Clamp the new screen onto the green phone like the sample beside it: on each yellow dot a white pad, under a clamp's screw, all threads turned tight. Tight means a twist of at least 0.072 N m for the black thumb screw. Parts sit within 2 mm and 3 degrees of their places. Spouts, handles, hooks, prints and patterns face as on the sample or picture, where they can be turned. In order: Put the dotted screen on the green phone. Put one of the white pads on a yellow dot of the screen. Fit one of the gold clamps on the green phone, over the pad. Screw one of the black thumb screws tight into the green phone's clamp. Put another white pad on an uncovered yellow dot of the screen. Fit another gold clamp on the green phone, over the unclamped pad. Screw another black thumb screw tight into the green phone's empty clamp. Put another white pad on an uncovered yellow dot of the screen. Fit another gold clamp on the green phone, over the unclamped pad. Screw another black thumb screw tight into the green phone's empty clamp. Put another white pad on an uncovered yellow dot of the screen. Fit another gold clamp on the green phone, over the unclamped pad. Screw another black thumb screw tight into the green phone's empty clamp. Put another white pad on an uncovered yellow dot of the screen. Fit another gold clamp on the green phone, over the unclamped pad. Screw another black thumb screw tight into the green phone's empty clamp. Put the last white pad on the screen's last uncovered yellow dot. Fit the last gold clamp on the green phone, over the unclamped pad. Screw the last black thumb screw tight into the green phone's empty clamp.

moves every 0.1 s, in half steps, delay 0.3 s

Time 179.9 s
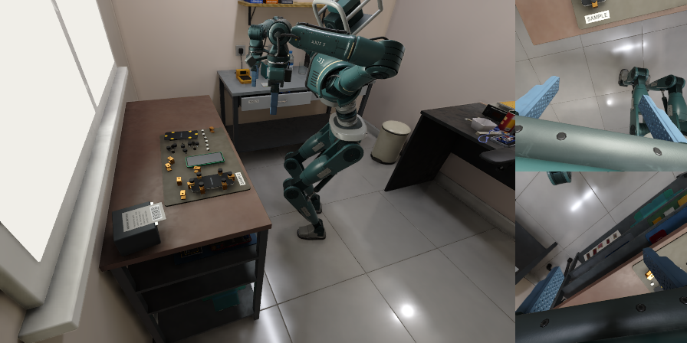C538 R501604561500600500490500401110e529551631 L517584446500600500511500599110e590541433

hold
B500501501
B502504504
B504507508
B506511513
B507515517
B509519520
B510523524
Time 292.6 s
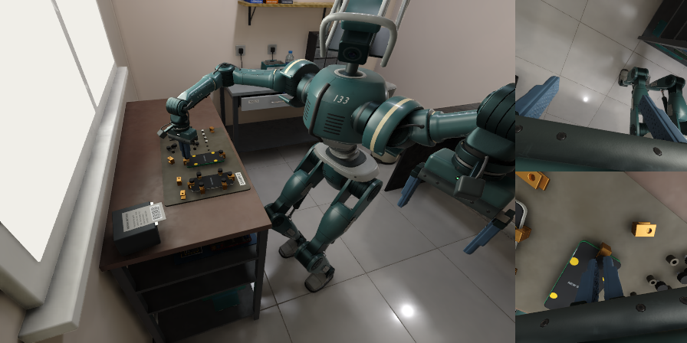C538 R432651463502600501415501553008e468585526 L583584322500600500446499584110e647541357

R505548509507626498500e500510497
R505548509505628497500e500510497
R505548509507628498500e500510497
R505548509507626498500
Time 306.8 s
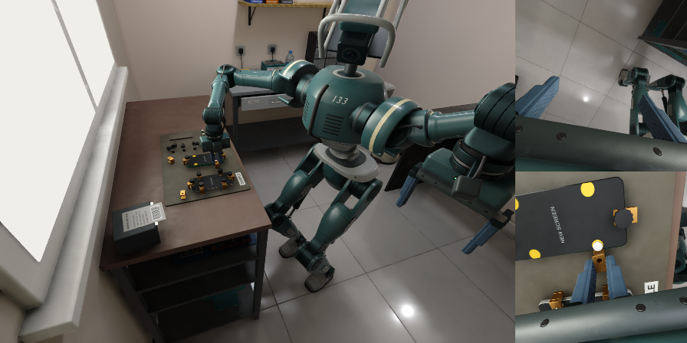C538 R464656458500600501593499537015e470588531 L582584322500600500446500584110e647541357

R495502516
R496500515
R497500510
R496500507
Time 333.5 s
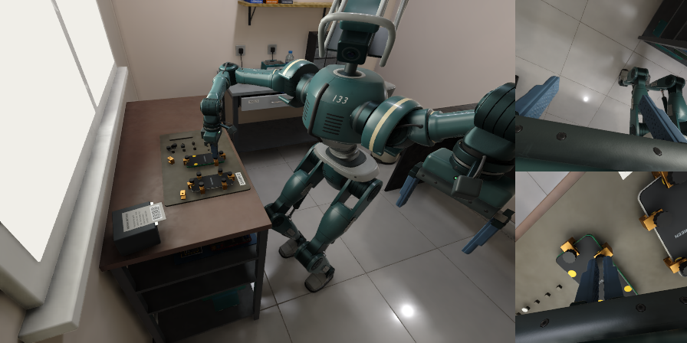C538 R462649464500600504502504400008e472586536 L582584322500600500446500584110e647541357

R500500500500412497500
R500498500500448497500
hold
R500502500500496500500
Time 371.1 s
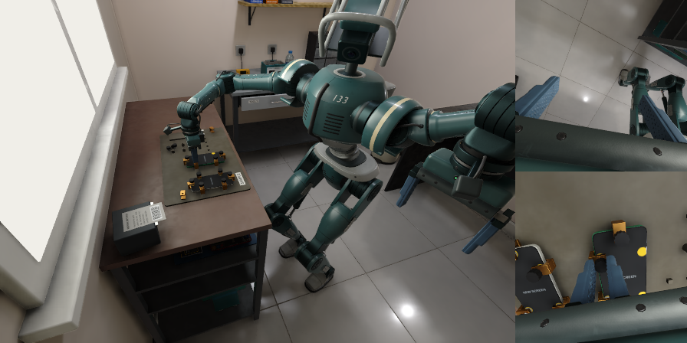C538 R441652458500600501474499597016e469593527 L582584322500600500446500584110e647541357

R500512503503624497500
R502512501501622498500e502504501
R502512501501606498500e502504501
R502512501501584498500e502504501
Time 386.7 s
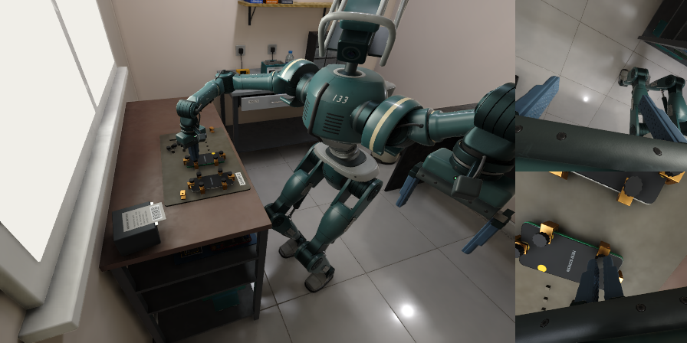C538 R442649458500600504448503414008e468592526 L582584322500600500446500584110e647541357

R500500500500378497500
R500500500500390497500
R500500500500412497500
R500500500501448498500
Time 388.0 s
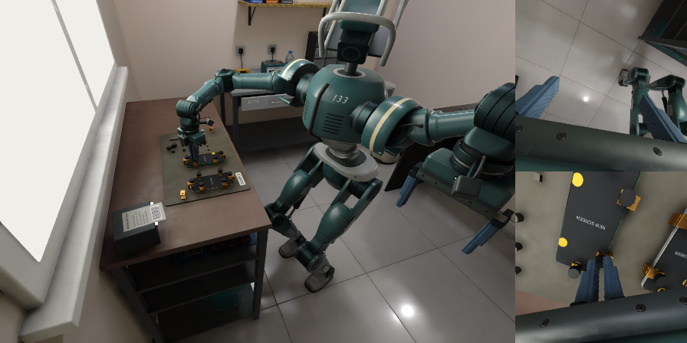C538 R442650458500600504578502437008e468591526 L582584322500600500446500584110e647541357

R502528504502594501500e502508501
R502528504502614501500
R502528504503622500500
R502528504503624500500
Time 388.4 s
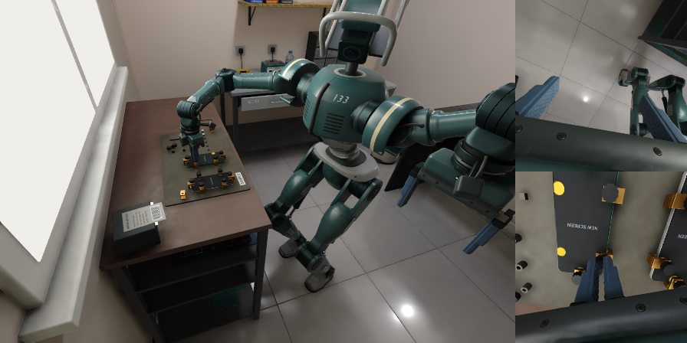C538 R442650458500600503554503416009e468591526 L583584322500600500446500584110e647541357

R503528505503626500500
R503528505502626501500
R503528505503624503500
R502528504504624501500
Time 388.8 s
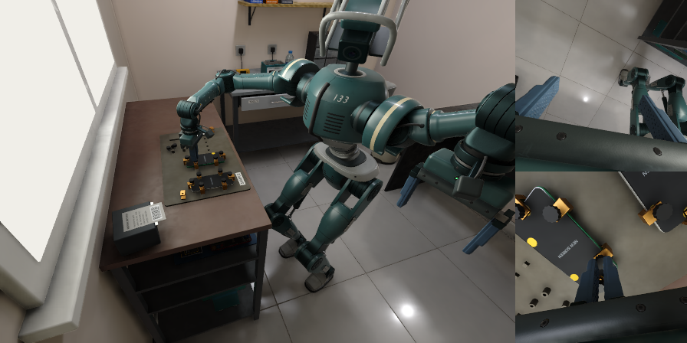C538 R442650458500600503470502405009e468592526 L582584322500600500446500584110e647541357

R502528504503624500500
R502528504502624501500e502508501
R502528504502624501500e502508501
R502528504502624501500e501510498
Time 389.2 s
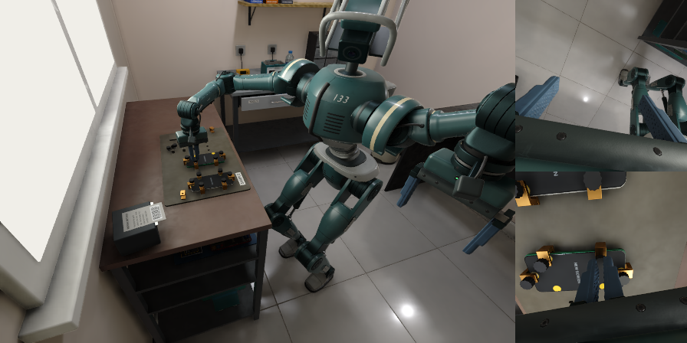C538 R442650458500600503407501464009e469593526 L583584322500600500446500584110e647541357

R502528504503626500500
R502528504503626500500
R502528504503626503500
R502528504503624503500
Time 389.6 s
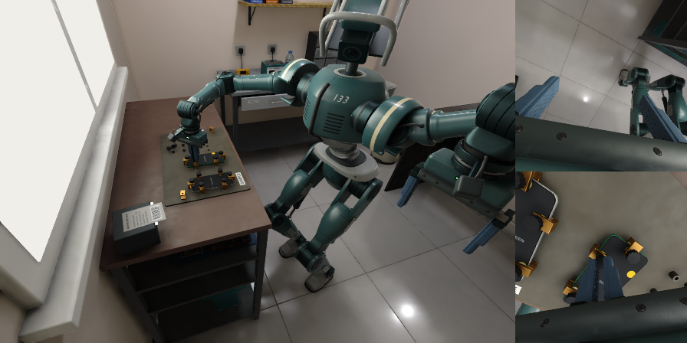C538 R442650458500600503414498551009e469594526 L583584322500600500446500584110e647541357

R502528504504624501500
R502528504503622500500
R502528504503624500500
R503528505503624500500
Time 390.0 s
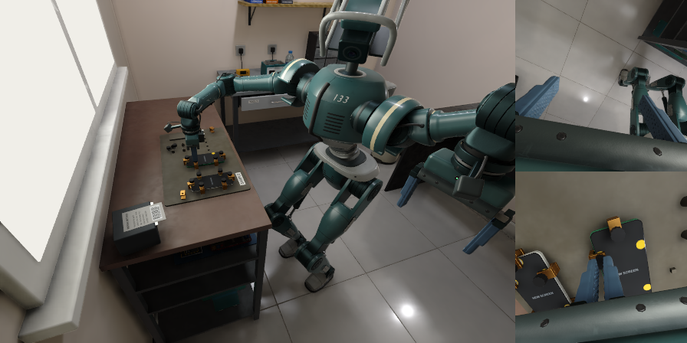C538 R442650458500600503487497599009e469595526 L583584322500600500446500584110e647541357

R502528504504624501500e501510498
R502528504504622501500
R503528505503608500500
R502526504503588500500
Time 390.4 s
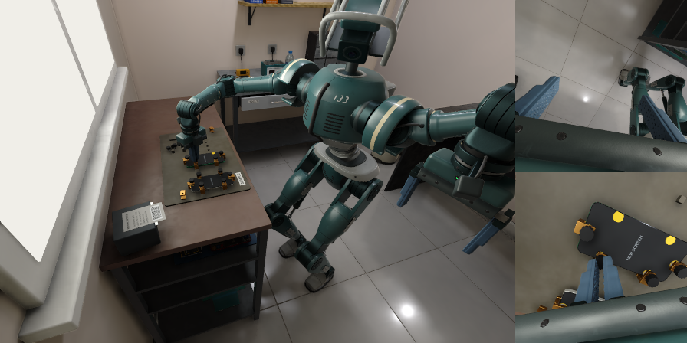C538 R442650458500600502569498573009e469597526 L582584322500600500446500584110e647541357

R500512503503552500500
R499498502503514497500
R500496500503472497500
R498496499501436498500
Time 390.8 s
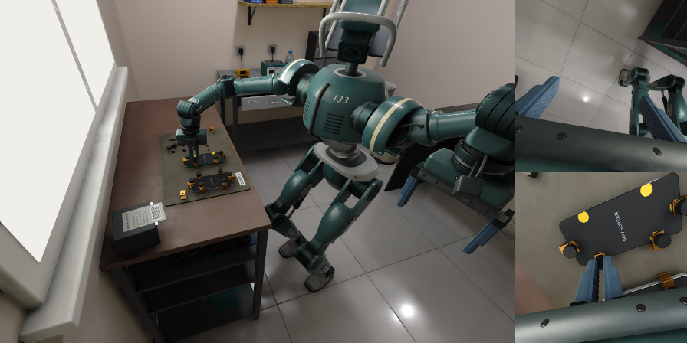C538 R442650458500600503599500511009e469598526 L582584322500600500446500584110e647541357

R500498500500406497500
R500500500498388496500
R500500500498380496500
R500500500500378497500
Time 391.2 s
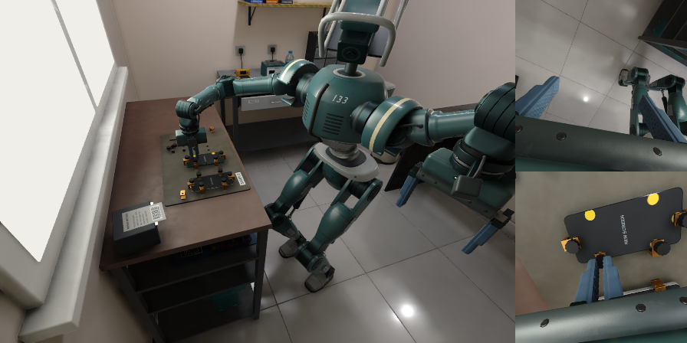C538 R441650458501600504593498538008e469598525 L582584322500600500446500584110e647541357

R500500500500378497500
R500500500500376497500e499490502
R500500500498378496500
R500500500498378496500
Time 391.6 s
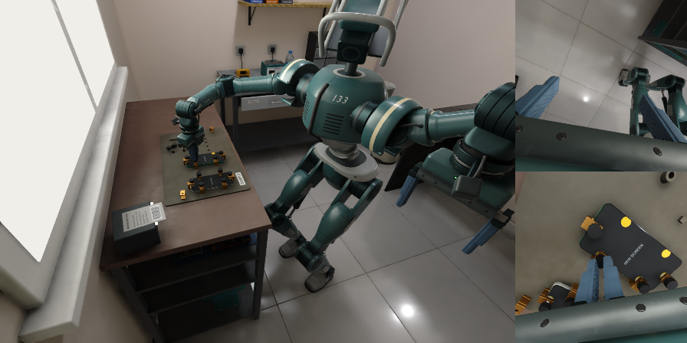C538 R441650458501600504530495595008e469596525 L582584322500600500446500584110e647541357

R498500499498378496500
R500502500500378497500
R500502500500378497500
R500500500500376497500
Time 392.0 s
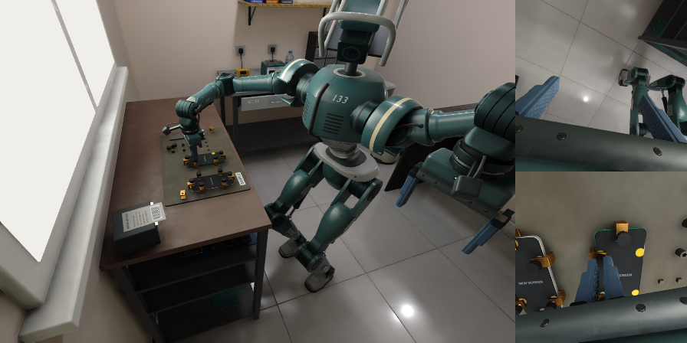C538 R441650458501600504444497583008e469595525 L582584322500600500446500584110e647541357

R500500500499378494500e499488502
R500500500499376494500
R500500500498378496500
R500502500498378496500
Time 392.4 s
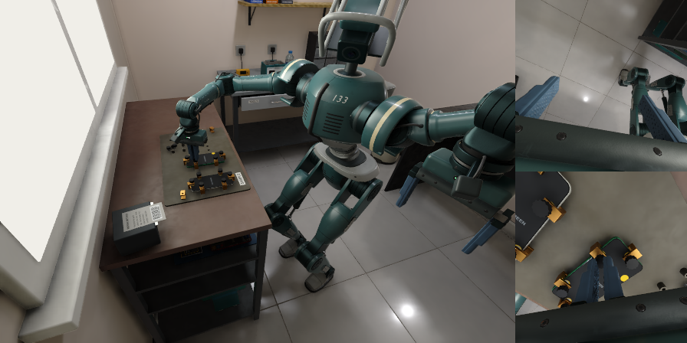C538 R441650458500600504400500508008e468594525 L582584322500600500446500584110e647541357

R500500500500378497500
R500500500500376497500
R500500500498376496500
R500500500499380494500
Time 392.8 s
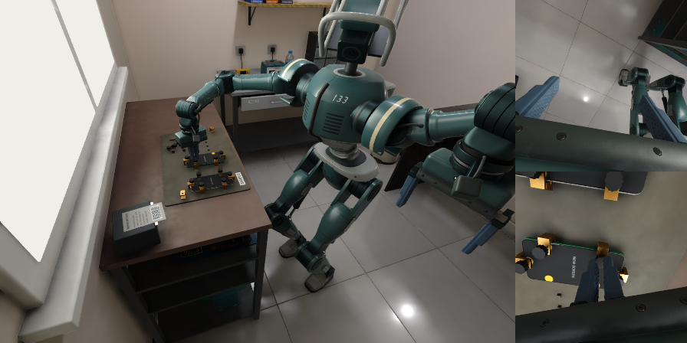C538 R441650458501600504431504428008e468592525 L582584322500600500446500584110e647541357

R500500500500396497500
R500500500500416497500
R500500500500450497500
hold
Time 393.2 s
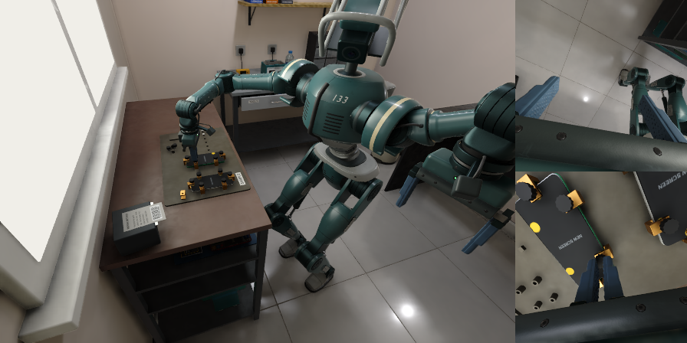C538 R441650458501600504512504401008e468592525 L582584322500600500446500584110e647541357

hold
hold
R500500500500500500517
hold
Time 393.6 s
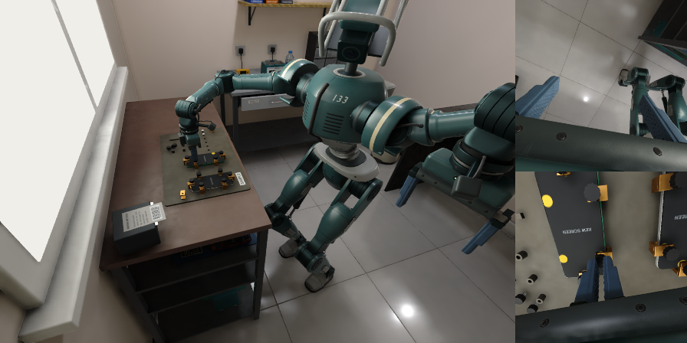C538 R441650458502600504541503409008e468592525 L582584322500600500446500584110e647541357

hold
hold
hold
hold
R500504500499500502500
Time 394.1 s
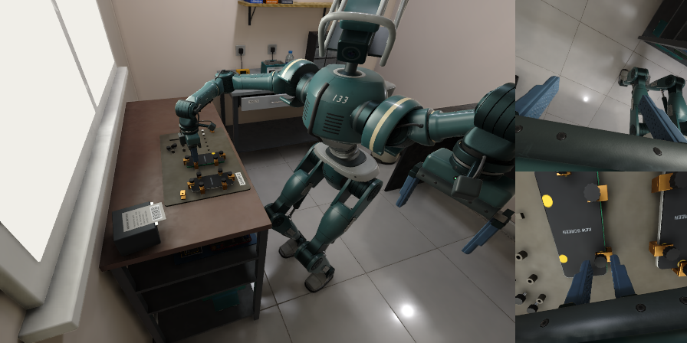C538 R441650458502600504541503409025e468592525 L582584322500600500446500584110e647541357

R502508501496500502500
R500510503
R499510502497502500500
R500508500497500500500
R500506500
hold
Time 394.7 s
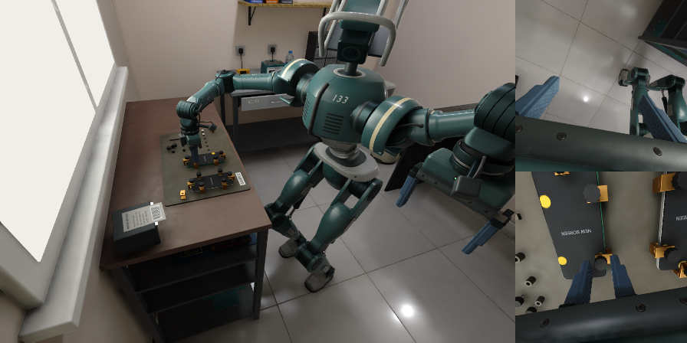C538 R442651458501600502541502409025e469592526 L582584322500600500446500584110e647541357

hold
R500500500500500500483
hold
hold
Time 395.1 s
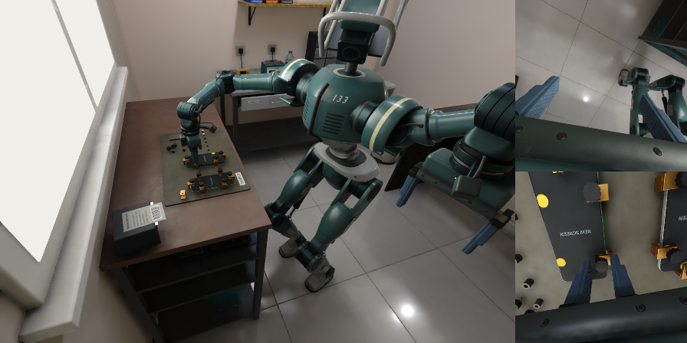C538 R442652458501600501541501409025e469593527 L582584322500600500446500584110e647541357

hold
hold
hold
R500500500500498500500
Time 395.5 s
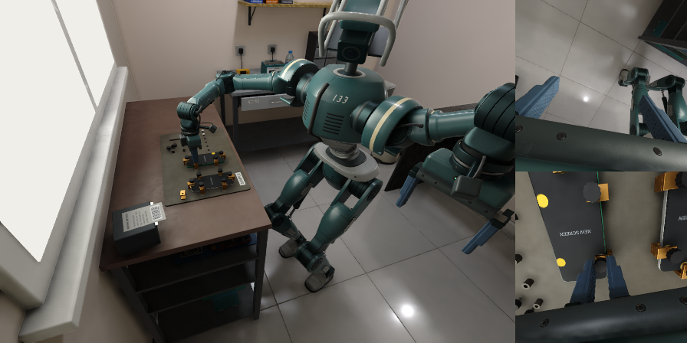C538 R442652458501600501541501409016e469593527 L582584322500600500446500584110e647541357

R501500498500494500500
hold
R500500500500498500510
R500500500500500500508
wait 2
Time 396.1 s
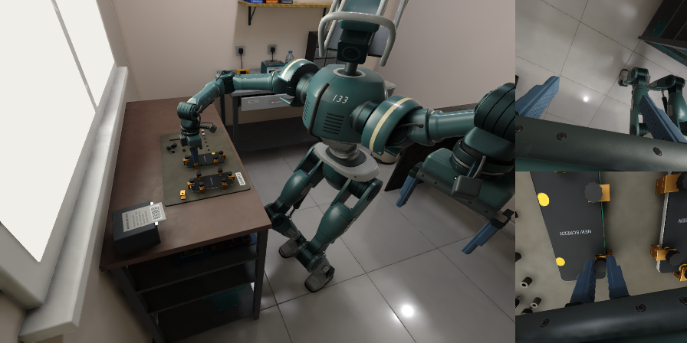C538 R442652458501600501544501410016e469593527 L582584322500600500446500584110e647541357

hold
R500496500
R500492500502500501500
R500490500503500500500
R498490499
R498492499503500500500
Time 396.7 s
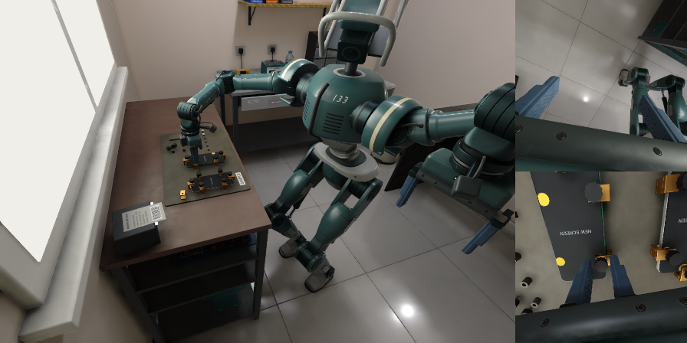C538 R442652458501600501544501410024e469593527 L582584322500600500446500584110e647541357

R500494500503500500485
R500498500503500500500
hold
hold
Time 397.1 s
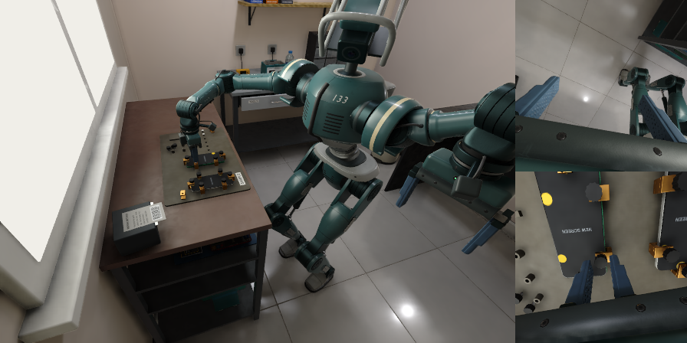C538 R441650458501600503544502410024e468592526 L582584322500600500446500584110e647541357

hold
R500500500500452497500e498492499
R502502501501410496500
R500514503500430497500
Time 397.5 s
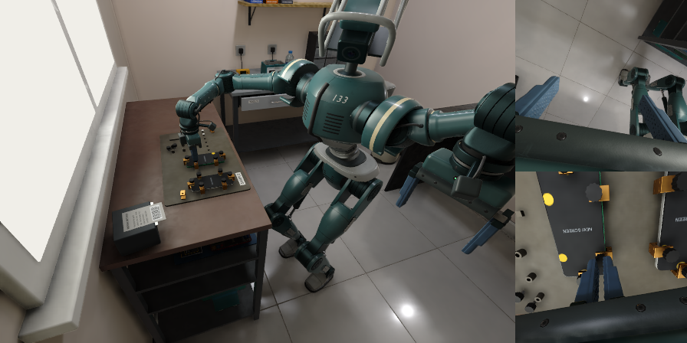C538 R441650458501600504544503410008e468592525 L582584322500600500446500584110e647541357

R503528505500472500500
R504534508
R504542508501506498500
R502544510504534498500
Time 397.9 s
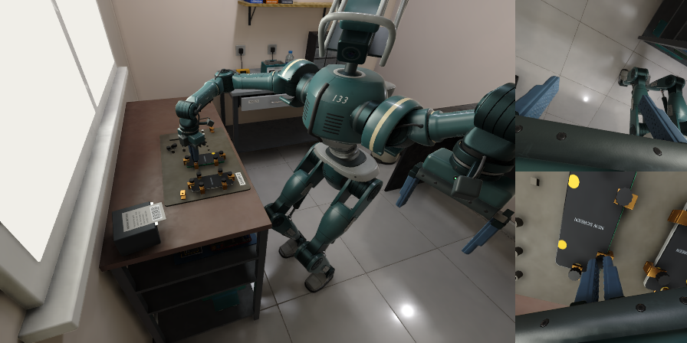C538 R442650458501600504576502436008e468591525 L582584322500600500446500584110e647541357

R502544510504566498500
R502544510504596498500
R504544508504614498500
R504544508506624499500
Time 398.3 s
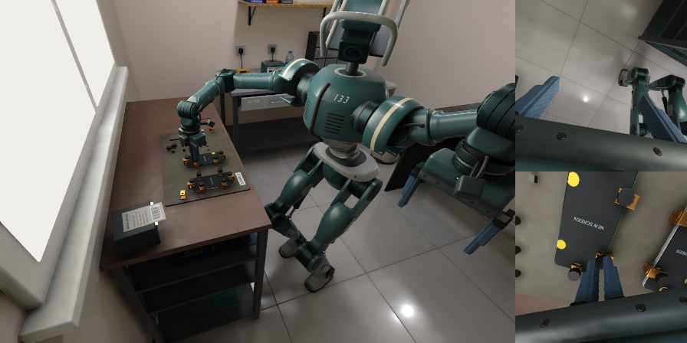C538 R442650458499600502572502431008e468591526 L583584322500600500446499584110e647541357

R504544508506626499500
R505544509506624499500
R505544509503626500500e503514503
R505544509503626500500e503514503
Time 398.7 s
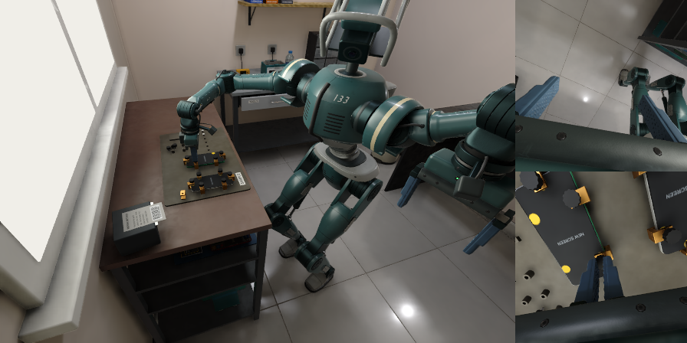C538 R442650458500600502504502400008e468593526 L583584322500600500446499584110e647541357

R504544508504626498500e503516500
R504544508504626498500e501516496
R505544509506626499500
R505544509506626499500
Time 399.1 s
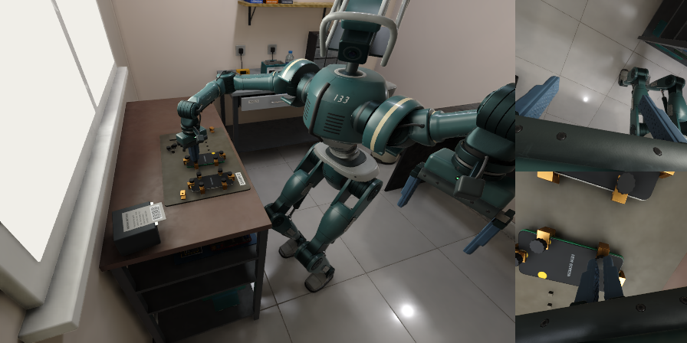C538 R442650458499600502424501435008e469593526 L583584322500600500446499584110e647541357

R505546509504626498500
R504546508503626500500
R505546509506626499500
R505546509506624499500
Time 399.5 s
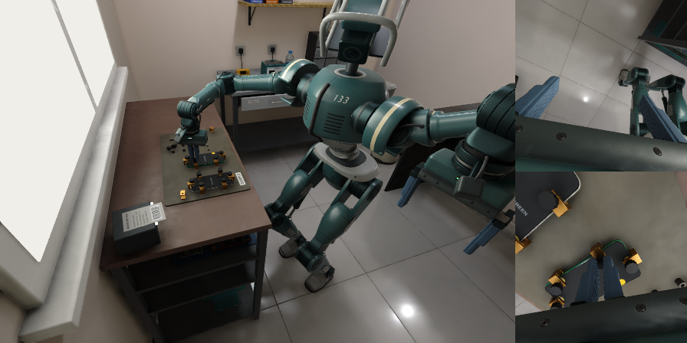C538 R442650458499600503402499518008e469594526 L583584322500600500446499584110e647541357

R505546509504626498500
R504546511504626498500
R504546511504628498500
R504546511506628499500
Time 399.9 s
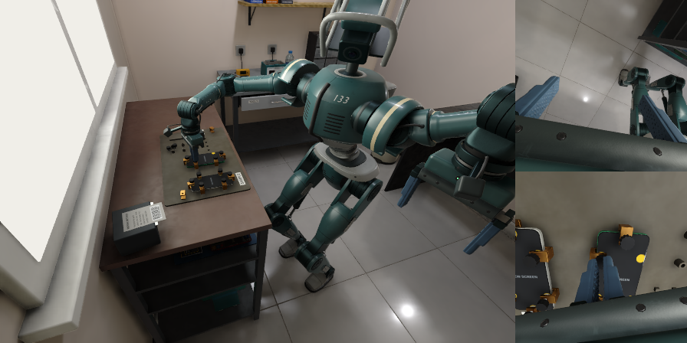C538 R442650458499600503453497588008e469596526 L583584322500600500446499584110e647541357

R505546509506626499500e504516501
R504546511504626498500e503514500
R504546511504622498500
R504546511504608498500
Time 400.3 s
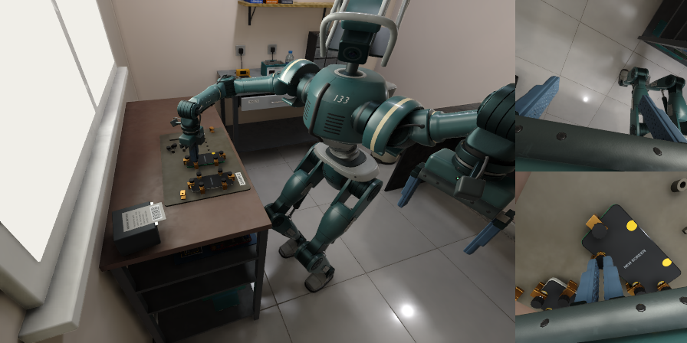C538 R442650458499600502540498592008e469598526 L583584322500600500446499584110e647541357

R504546511504588498500
R504546511505554497500
hold
hold
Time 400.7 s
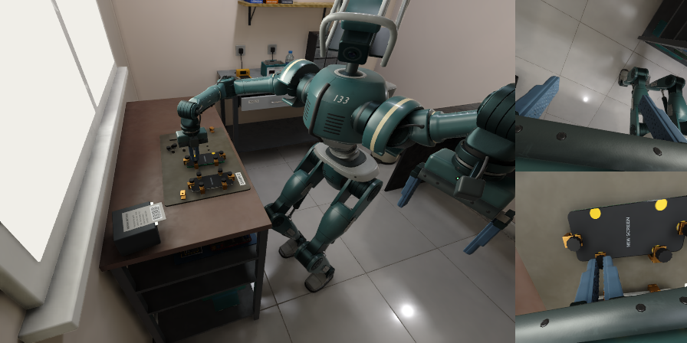C538 R442650458499600502595500532008e469599526 L583584322500600500446499584110e647541357

hold
hold
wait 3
R502520507
R500500503
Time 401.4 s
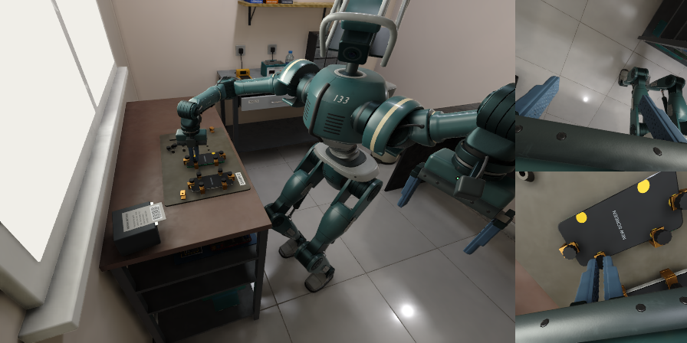C538 R441650458499600503600500510008e470599526 L583584322500600500446499584110e647541357

R500492510
R499488520500500500500
R498490550500496500500
R494496580498492499513
R491500609497490500500
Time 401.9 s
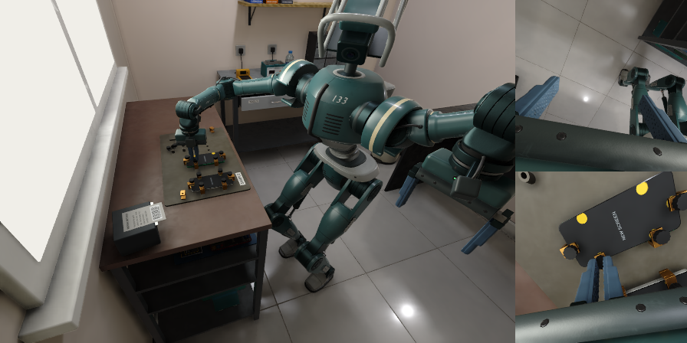C538 R441650459501600505600498510008e469599525 L582584322500600500446500584110e647541357

R491500622497488500500
R493502629498486499500
R492502630499486502500
R490502629499486502500
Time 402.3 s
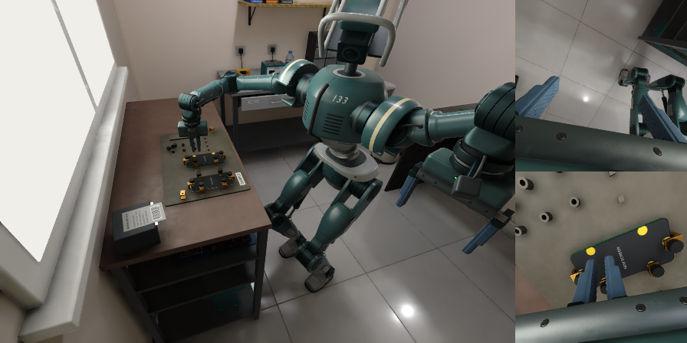C538 R441648474501600503599499515017e474596539 L582584322500600500446500584110e647541357

R490504626498486499500
R492514615498488499500
R494524596499490502500
R495524563
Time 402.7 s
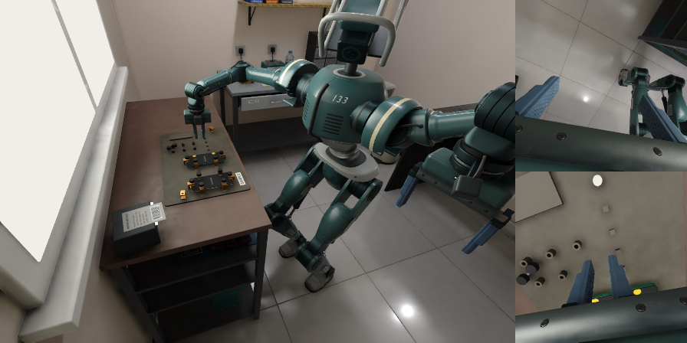C538 R440648502500600502597499525021e487588558 L582584322500600500446500584110e647541357

R498516534500496500500
R500510513
hold
hold
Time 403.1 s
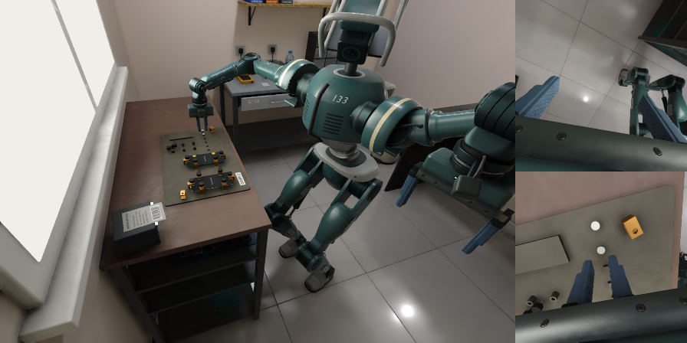C538 R439652522500600501595500532021e497582566 L582584322500600500446500584110e647541357

R498500499
hold
R498504499
R500510500
R500518500
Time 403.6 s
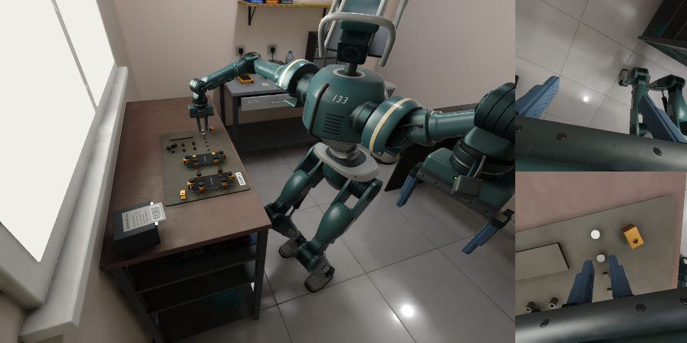C538 R439653523500600501594499533021e497582567 L582584322500600500446500584110e647541357

R500520500
R500518500500502500500
R500514500
hold
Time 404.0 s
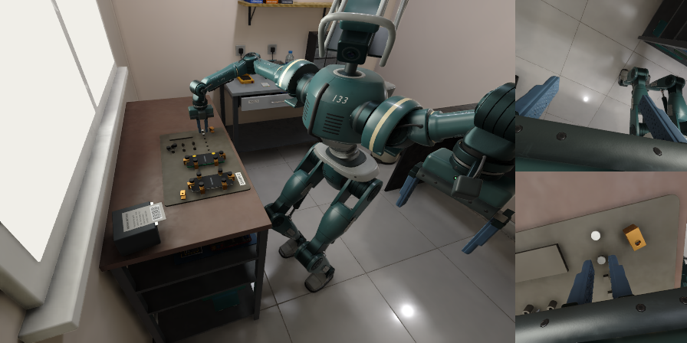C538 R439655523500600501594499533021e497582566 L582584322500600500446500584110e647541357

R500504500
R500502500500500500487
hold
hold
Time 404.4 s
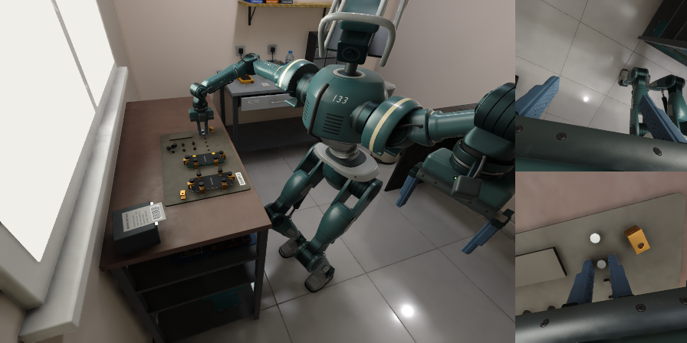C538 R439658523500600501595499532021e496583566 L582584322500600500446500584110e647541357

hold
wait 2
R504490493
R507482482
R517480460
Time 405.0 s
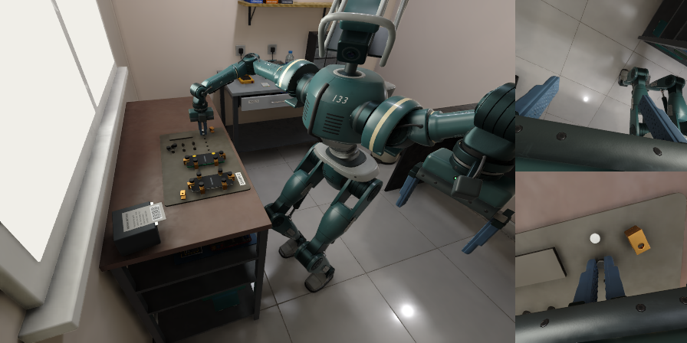C538 R439658523500600501595499532011e496583566 L582584322500600500446500584110e647541357

R529484433
R540490409
R547496394
R548500387e456532456
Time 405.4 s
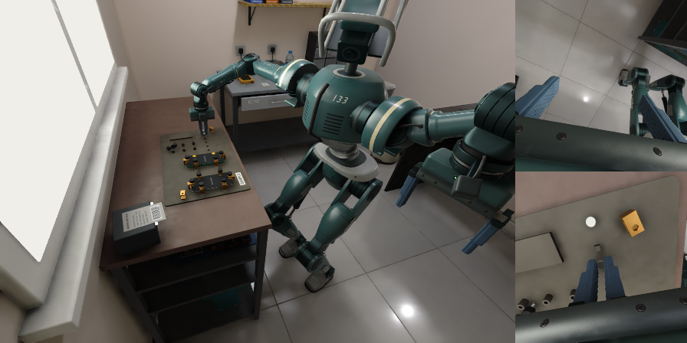C538 R441655517500600501595499532011e496583566 L582584322500600500446500584110e647541357

R550500388e454532449
R544500402e458528450
R536500421
R523502446
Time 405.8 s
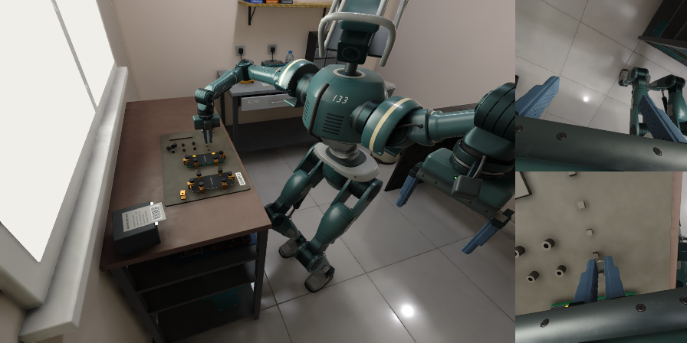C538 R450654495500600501595500532011e489588560 L582584322500600500446500584110e647541357

R511500473
R505500491
hold
R500502500501498498500
